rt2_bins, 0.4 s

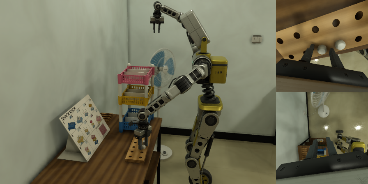R 409 -316 642, 4 -20 -98, -98 -19 0, 27. L 394 508 37, 0 0 -100, -50 -87 0, 48. Base. Camera 168 1943 867, 17 -93 -32, -98 -17 -1

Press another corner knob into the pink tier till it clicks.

0 128 128 128 128 128 128 192 128 128 127 128 128 129 255 128 128 128
